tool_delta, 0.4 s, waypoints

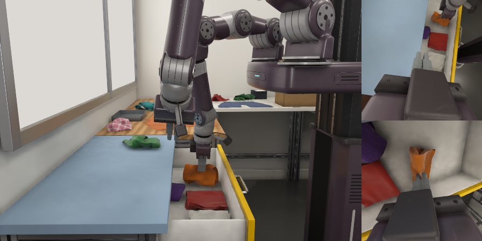R 74 392 1087, -2 95 31, 1 -31 95, 3. L -22 186 775, -7 76 65, 100 8 0, 6. Base. Camera 1136, 0 19 98, 100 1 0

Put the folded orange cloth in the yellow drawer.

R501485504493499504497 L500500500500500500502 B500500500
